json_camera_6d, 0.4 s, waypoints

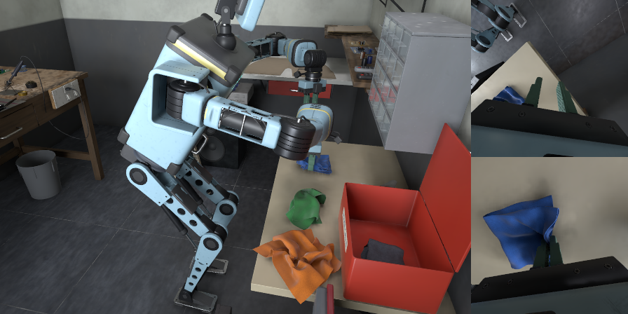R 280 35 1284, 1 85 53, -16 53 -83, 4. L 318 -207 1474, -1 92 39, 89 -17 43, 30. Base. Camera 672, 0 -87 -49
{"right": {"position": [0.280, 0.035, 1.284], "rotation": [0.987, 0.077, -0.140, -0.159, 0.527, -0.835], "gripper": 0.004}, "left": {"position": [0.318, -0.207, 1.474], "rotation": [-0.459, -0.354, 0.815, 0.888, -0.169, 0.427], "gripper": 0.030}, "base": [0.000, 0.000, 0.000]}

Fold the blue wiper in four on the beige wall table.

{"right": {"position": [0.280, 0.017, 1.275], "rotation": [0.987, 0.083, -0.136, -0.159, 0.518, -0.841], "gripper": 0.000}, "left": {"position": [0.319, -0.207, 1.474], "rotation": [-0.459, -0.354, 0.815, 0.888, -0.169, 0.428], "gripper": 0.030}, "base": [0.000, 0.000, -0.001]}
